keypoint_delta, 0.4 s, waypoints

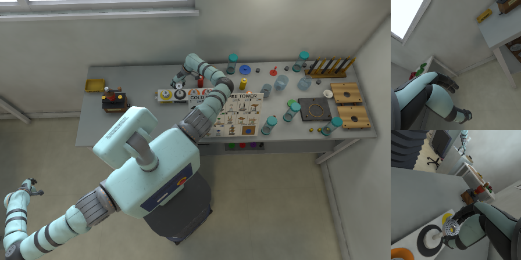R -110 1284 847, 0 100 -1, -95 -1 -31, 34, tips 13 16 104, 18 62 105, 3 63 104. L -820 1278 235, 0 100 0, 56 0 -83, 51, tips 13 -8 105, 18 -71 106, 4 -71 105. Base. Camera 1419, -1 92 40, 100 1 0

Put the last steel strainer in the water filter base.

R501521500486500497513501507t500511498i499494499m500496499 L500500499503500497498500504t500500500i500499500m500500500 B500500500
